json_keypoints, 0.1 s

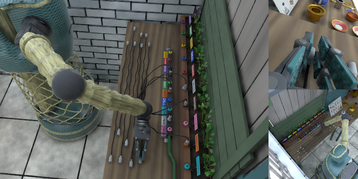R 654 -681 49, -2 -90 -44, -100 2 1, 13. Base. Camera 649 -1117 1246, -3 57 -82, 100 6 0
{"arm": {"points": [656.0, -573.5, 101.8, 670.1, -681.8, 49.3, 637.6, -681.2, 49.5]}, "base": [0.0, 0.0, 0.000]}

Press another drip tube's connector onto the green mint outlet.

{"arm": {"points": [651.7, -562.9, 141.2, 664.0, -668.1, 84.0, 644.0, -668.7, 84.2]}}
